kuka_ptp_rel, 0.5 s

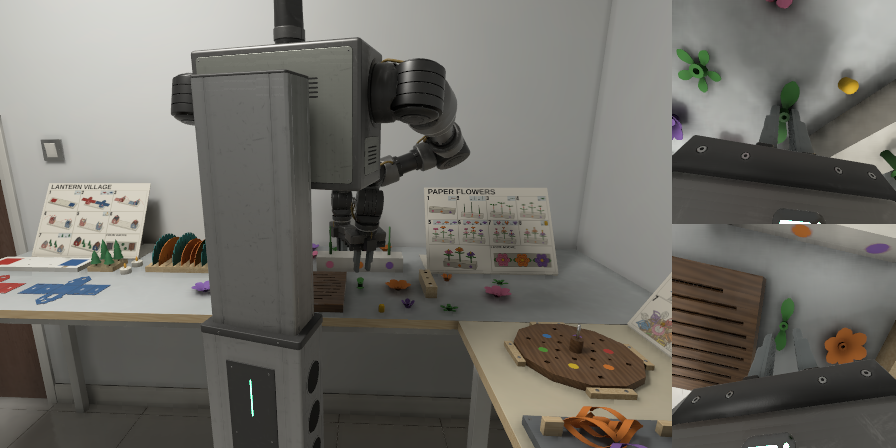R joints 73 11 -119 123 -67 -42 159, 328 -84 68, 15 13 -98, 64 -77 0, 26. L joints 77 -6 -130 53 -51 11 117, 566 56 15, 0 0 -100, -65 -76 0, 14. Torso joints 854. Base. Camera -741 -369 474, 92 32 -24, 32 -95 -1

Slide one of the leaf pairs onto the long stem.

R: PTP_REL {A1 0.00, A2 -0.02, A3 -0.01, A4 0.02, A5 -0.02, A6 -0.03, A7 0.05}
L: PTP_REL {A1 1.91, A2 0.43, A3 0.90, A4 1.42, A5 -1.23, A6 0.54, A7 -0.25}
L: GRIP(8.5)
